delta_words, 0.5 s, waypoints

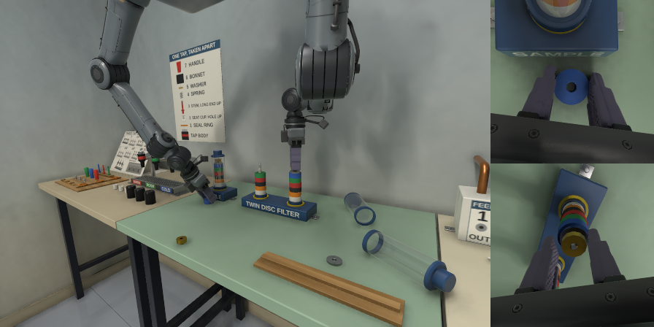R 158 161 765, 0 100 0, -11 0 -99, 37. L -158 309 904, 39 85 36, 68 0 -74, 39. Base. Camera 1130, -1 19 98, 100 4 0

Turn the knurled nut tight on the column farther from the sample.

R near 1 ccw 10 close 37 L left 1 down 2 tipaway 0 close 39 B500500500
